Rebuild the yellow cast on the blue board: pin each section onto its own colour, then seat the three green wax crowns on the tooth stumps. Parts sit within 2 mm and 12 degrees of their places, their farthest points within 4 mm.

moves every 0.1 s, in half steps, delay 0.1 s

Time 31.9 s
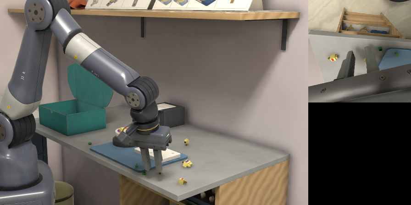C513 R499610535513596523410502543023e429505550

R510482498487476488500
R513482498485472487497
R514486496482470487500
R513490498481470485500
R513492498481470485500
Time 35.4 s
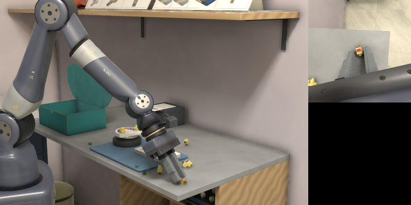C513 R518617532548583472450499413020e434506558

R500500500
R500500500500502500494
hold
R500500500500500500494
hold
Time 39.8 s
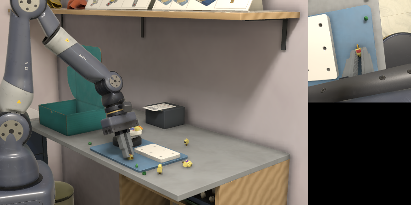C513 R481615574528593474433500426015e411498571

hold
hold
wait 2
R500490497
R500480497
R500472500495500493500
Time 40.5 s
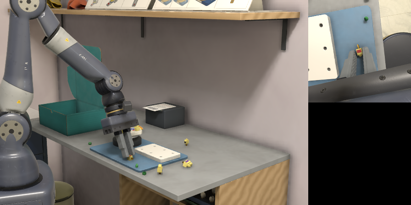C513 R481613574528593475433500426016e409498570

R500474500486500485504
R499482499480500480500
R500494497479500478500
R501500499482500478500
R501504499483500480500
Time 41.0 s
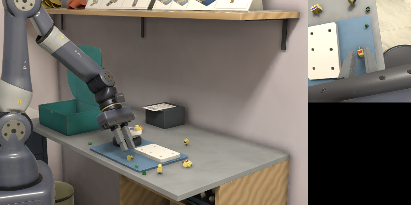C513 R481609574545580460433500426020e407498572

R501504499485500484500
R500506500491500489500
hold
R500502497499500499500
R500500497
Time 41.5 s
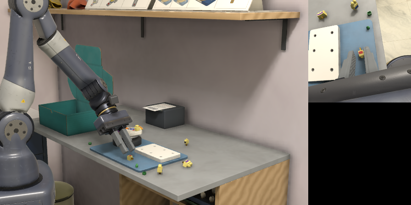C513 R481610574550574455433500426020e410499575

hold
hold
R499506499
R499514499
R499516499
R499516499
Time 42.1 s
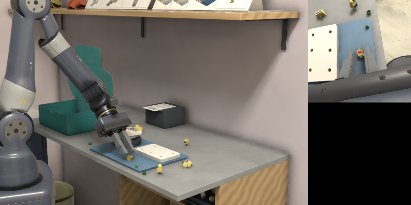C513 R481613574550574455433500426020e412499576

R500512500
R501508499
R500504497
hold
hold
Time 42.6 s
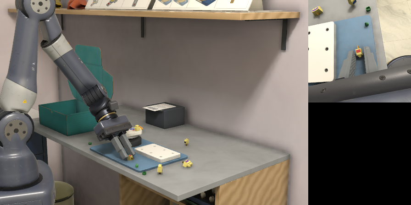C513 R481615574550574455433500426020e414500578

R500498500500500500494
hold
R500500500500500500495
hold
R501500499500500500497
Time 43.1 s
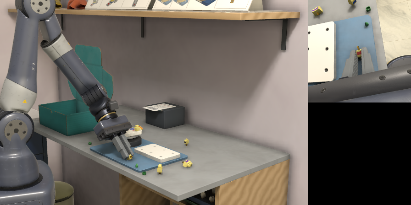C513 R481615574550574455433500426011e414500578

hold
R499500499500500500497
hold
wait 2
R500488500503500500500
R501478501507502501500
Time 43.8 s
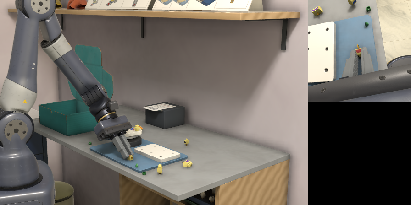C513 R481613574550575456433501426010e413499577

R502472504518506500500
R505470507530508500500
R505472510535510500500
R506478511537510501500
R506484511537510501500
